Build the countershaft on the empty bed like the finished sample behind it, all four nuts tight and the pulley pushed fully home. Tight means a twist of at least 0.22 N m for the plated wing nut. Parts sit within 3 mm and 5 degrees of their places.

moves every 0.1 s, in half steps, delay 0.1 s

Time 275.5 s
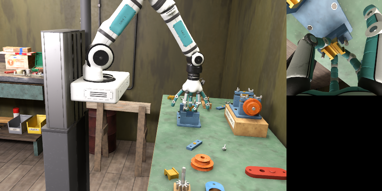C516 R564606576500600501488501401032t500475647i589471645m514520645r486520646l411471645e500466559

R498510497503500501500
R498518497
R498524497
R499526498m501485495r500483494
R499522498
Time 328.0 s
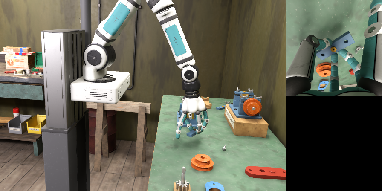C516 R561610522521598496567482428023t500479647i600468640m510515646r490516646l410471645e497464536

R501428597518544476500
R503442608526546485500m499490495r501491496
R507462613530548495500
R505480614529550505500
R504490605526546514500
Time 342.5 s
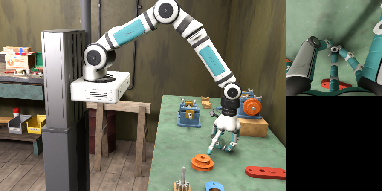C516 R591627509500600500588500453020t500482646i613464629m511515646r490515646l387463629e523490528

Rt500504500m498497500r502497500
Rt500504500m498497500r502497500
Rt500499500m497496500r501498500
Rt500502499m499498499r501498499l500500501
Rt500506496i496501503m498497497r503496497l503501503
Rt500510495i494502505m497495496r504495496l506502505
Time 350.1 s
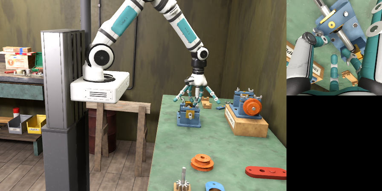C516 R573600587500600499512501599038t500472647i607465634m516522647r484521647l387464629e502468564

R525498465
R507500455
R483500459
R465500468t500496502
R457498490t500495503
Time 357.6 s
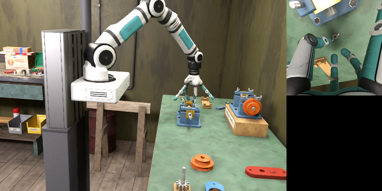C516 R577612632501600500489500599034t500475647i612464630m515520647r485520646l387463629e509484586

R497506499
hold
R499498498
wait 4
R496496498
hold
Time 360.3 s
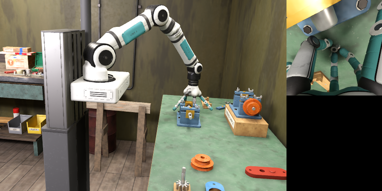C516 R577626632500600499489501599024t500481647i612464630m512517647r488516647l387463629e515494590

Rt500506500m497496500r503496500
Rt500506500m497496500r503496500
Rt500504500m497496500r503496500
Rt500502499m499499499r501498499
Rt500506496i499500500m498496497r503496497l501501501
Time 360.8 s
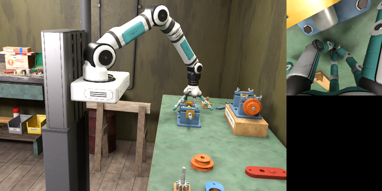C516 R577626632500600499489501599013t500486648i612464630m509512648r491513648l387463629e515494590

Rt500509494i497501503m496494495r504494495l504502504
Rt500510494i494502505m495493495r505493495l506502505
Ri494502505m495494496l506502505
Ri494502505l506502505
Ri494502505l506502505
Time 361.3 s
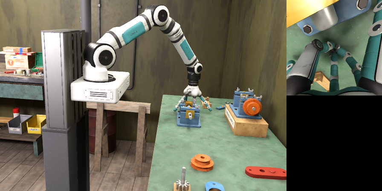C516 R577627632500600500489500599011t500488646i606466635m508512646r491512646l393465634e515494590

Rl506502505
hold
R499496498
R499490498
R499472498
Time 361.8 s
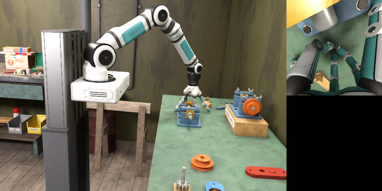C516 R577626632500600499489501599011t500488646i600467640m508512646r491512646l400467640e515494590

R498452497502500496500
R492430488507500488500
R488416474512502482500
R479410449513506480500
R471414426513508480500
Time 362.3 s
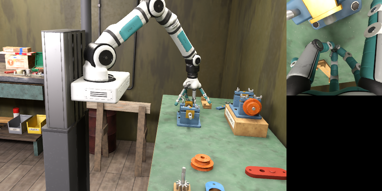C516 R576612630508600505490496599011t500488646i600467640m508512646r491512646l400467640e508481584

R463430407511510483500
R458448396505512490500
R457470390502514496500
R458486389498514501500
R459494390494514506500
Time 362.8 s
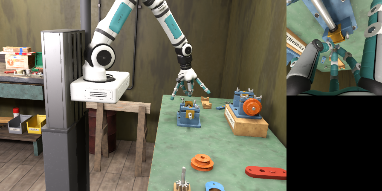C516 R566595604522597511499489599011t500488646i600467640m508512646r491512646l400467640e489461566

R462498398492512513500
R471504416491510520500
R480510437490508525500
R488514463491504523500
R494514483494502516500
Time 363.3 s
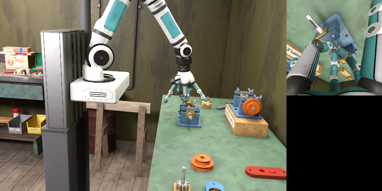C516 R557596580509600503511496599011t500488646i600467640m508512646r491512646l400467640e486458557

R497508492497502509500
hold
hold
hold
R499500498
R499504498499498498500
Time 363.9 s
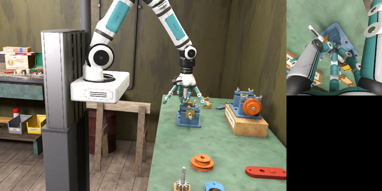C516 R556598577501600500512500599011t500488646i600467640m508512646r491512646l400467640e490460558

R497510499
R496512498
R498510497
R498506497
hold
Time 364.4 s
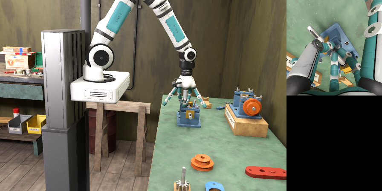C516 R556601577501600500511500599011t500488646i600467640m508512646r491512646l400467640e491461558

hold
Rt500506497m495496497r503494497
Rt500502499m498498499r501498499
Rt500499500m501500500r500501500
Rm501500500
Rt500499500m501501500r499500500
R497500499t500499500r499500500
Rt500497500m502502500r498502500
Rt500493500i504499497m504505500r495506500l496499497
Rt500490500i507498495m505508500r494508500l492497493
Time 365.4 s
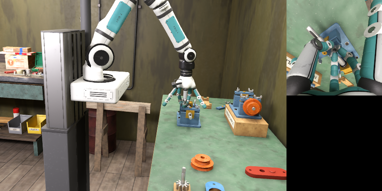C516 R556602577501600500511500599016t500485647i600467640m510514647r490514647l400467640e492461559

Rt500490500i507498495m505507500
Ri507498494l494498495
Ri505498495r499501500
Rl489497491
R499496498
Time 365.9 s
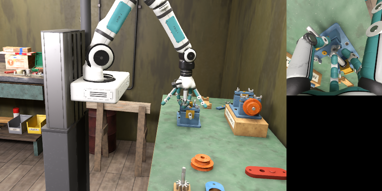C516 R556602577501600500511500599037t500473647i607465635m516522647r484522647l396466637e492461559

R499494498l492498493
R499492498501500502500
R494490502502500503500
R482492516
R471496533
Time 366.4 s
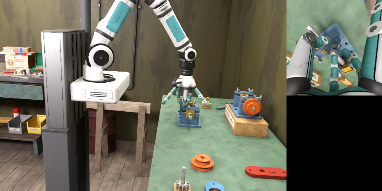C516 R556600578500600501511499599038t500473647i606465635m516522647r484522647l388464630e491461558

R478498543
R497498543
R520500535
R535500520t500504499
R539498498500500500500
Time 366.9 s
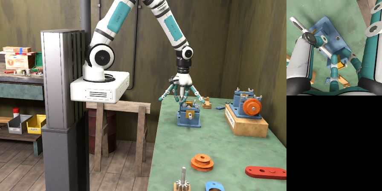C516 R554600588500600500511500599039t500470648i606465635m516522647r484522647l388464630e491461562

R538498478t500504499
R523498461t500502499
R501500454
R478500459t500496501
R462500475t500495502
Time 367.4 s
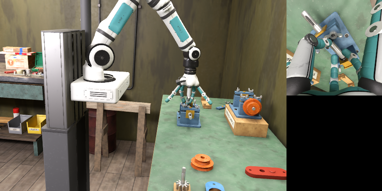C516 R561600583500600500511500599034t500478645i606465635m516522647r484522647l388464630e495463561

R455498496t500494502
R457498518t500495502
R474500534t500497501
R496500541
R519500536t500502499
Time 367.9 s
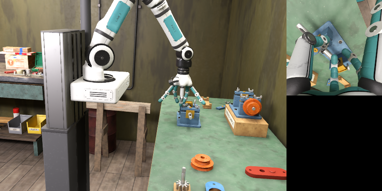C516 R552600584500600500511500599040t500469648i606465635m516522647r484522647l388464630e490460561

R534498523t500504499
R540498500t500505498
R543498479t500504499
R524498460t500503499
R503498453
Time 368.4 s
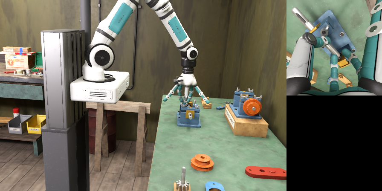C516 R560600587500600500512500599037t500474646i606465635m516522647r484522647l388464630e495463563

R478500459t500497501
R461500473t500495502
R456498495t500495502
R458498516t500495502
R474500534
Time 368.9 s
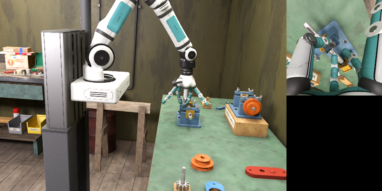C516 R555600580500600500511500599038t500473647i606465635m516522647r484522647l388464630e491461559

R494500542
R519500536t500502499
R535498520t500504499
R540498500t500505498
R543498479t500504499
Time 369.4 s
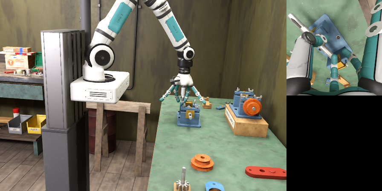C516 R555601589499600500512500599040t500470647i606465635m516522647r484522647l388464630e493462563

R525498462t500503499
R503498453
R478500459
R461500473t500496502
R455498496t500495502
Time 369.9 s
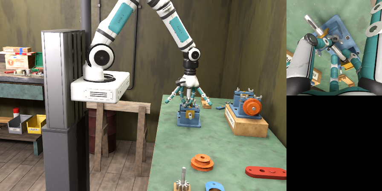C516 R560601581500600500511500599035t500477645i606465635m516522647r484522647l388464630e494463560

R459498517500498500500
R472500535500490500500t500498501
R490500543500482500500
R511498536500476500500t500502499
R529498522501476502500t500504498
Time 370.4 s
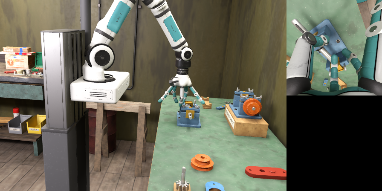C516 R552601586500600500504500600040t500469648i606465635m516522647r484522647l388464630e490461562

R536498500503476501500
R533500478502476499500t500503499
R518498462501476497500
R497498452500474500500
R474498457500474500500
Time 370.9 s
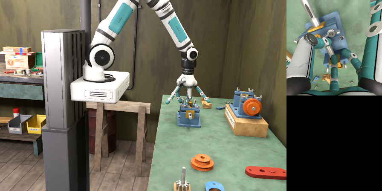C516 R559601585500600500481500598035t500477645i606465635m516522647r484522647l388464630e494463562

R457500471500476500500t500495502
R450500492500476500500
R453498512500478500500t500497501
R471498526500488500500
R494498530500500500500
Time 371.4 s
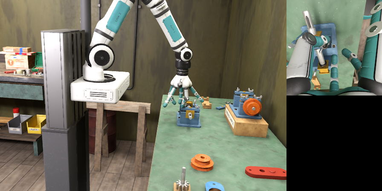C516 R550601581500600500458500591040t500470648i606465635m516522647r484522647l388464630e488460559

R509498525500518500500t500504499
R516498518500534500500t500506498
R520498513502540499500t500507498
R525498512502542499500t500508497
R528498510502542499500t500508497
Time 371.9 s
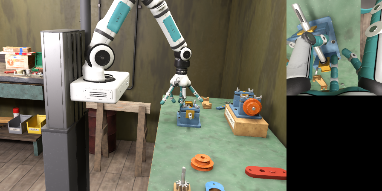C516 R551601586499600500477500597041t500468648i606465635m516522647r484522647l388464630e490461562

R532496508502542499500t500509497
R535496506502540496500t500509497
R538496504502540496500t500510496
R545496499502544496500t500511496
R549496494501546494500
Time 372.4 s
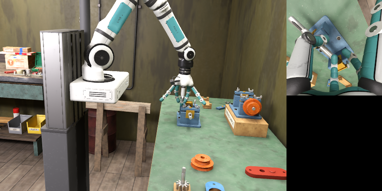C516 R555601588498600500519501598040t500469648i606465635m516522647r484522647l388464630e494463563

R544496495501532494500t500512496
R540496495501514494500
Rt500513495
hold
Rt500514494
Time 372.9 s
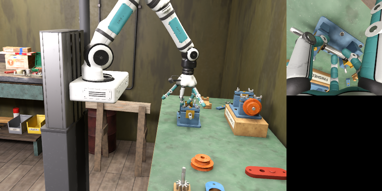C516 R558601587496600500546502589040t500470648i606465635m516522647r484522647l388464630e496464563

R533496495502492492500t500515494
hold
R533494495502494492500t500515494
R538494496502502492500
R541494497502512492500t500515494
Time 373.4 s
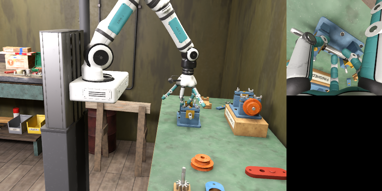C516 R558602587497600500548502588039t500471647i606465635m516522647r484522647l388464630e496464563

R543494493502518492500t500516493
R542496492502516492500
R539496491502506492500t500517492
R536496493500498493500t500518492
Rt500519492
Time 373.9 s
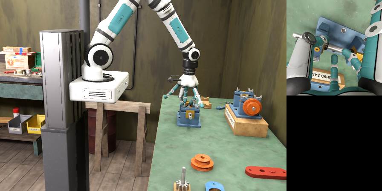C516 R560601587497600500564502577040t500470648i606465635m516522647r484522647l388464630e497465563

Rt500519491
Rt500520491
hold
R532494494t500521490
R518494495
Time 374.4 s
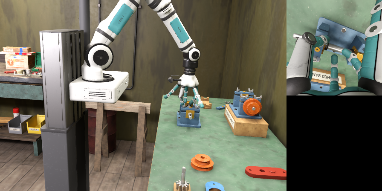C516 R560602587497600499564503576039t500470648i606465635m516522647r484522647l388464630e497465563

R503494498t500521490
R494494502t500520490
R489492505
R493482504t500513493
R499474498502494499500t500502499
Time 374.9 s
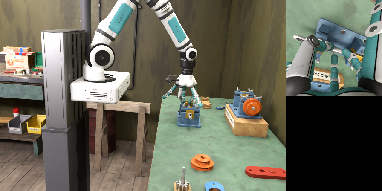C516 R558601587500600500562500578027t500489639i606465635m516522647r484522647l388464630e494463563

R503476493502478499500t500487507
R506486491500460500500t500484508
R509492492500454500500t500487506
R509496492500454500500t500493503
R509498492500454500500t500497501
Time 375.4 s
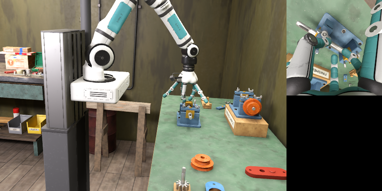C516 R560597586500600500536500593036t500475646i606465635m516522647r484522647l388464630e492461561

R508498490500454500500
R508498490500454500500
R509498492500454500500
R509500492500454500500
R508500490500454500500
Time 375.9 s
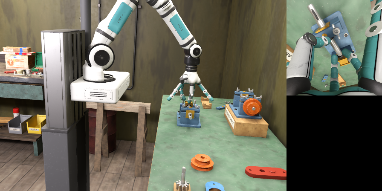C516 R562597584499600500492500600037t500473647i606465635m516522647r484522647l388464630e494462561

R508502490502454499500
R509506492502458499500
R506516494499474498500
R501522497499490498500
R499514506
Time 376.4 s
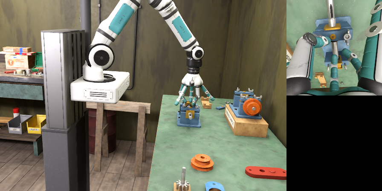C516 R565600582500600500459500591037t500473647i606465635m516522647r484522647l388464630e496464561

R504502514500506500500
R518498517500532500500
R533498514500558500500
R542498509502570499500
R548498504501570497500
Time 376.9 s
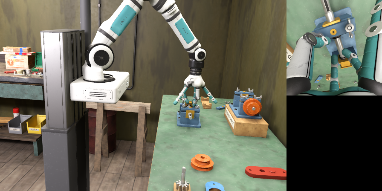C516 R569601585499600500488500599037t500473646i606465635m516522647r484522647l388464630e500467563

R548496497501560497500
R545496492501548497500
R538496489502530496500
R531496489501512494500t500498501
hold
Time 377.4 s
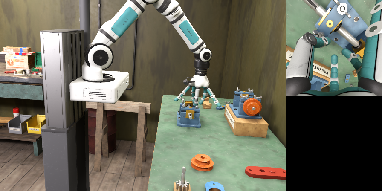C516 R575601586498600500535500594037t500474646i606465635m516522647r484522647l388464630e505470563

hold
R513496494501494497500
R502496499
R492496503
R488496503
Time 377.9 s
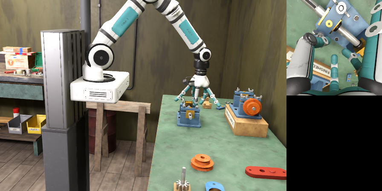C516 R575601586499600500536500593037t500473647i606465635m516522647r484522647l388464630e504469563

R489492502
R493486500
R494470499t500500499
R496452498501500497500
R496432498503500491500t500501500
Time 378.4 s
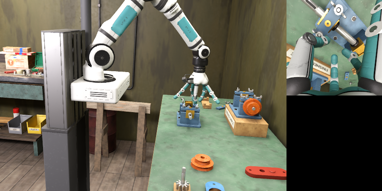C516 R573597587500600500534500594038t500472647i606465635m516522647r484522647l388464630e501467563

R496422498506500484500
R495424496509500473500
R495436496511500459500
R493456497515500450500
R493476497518500447500
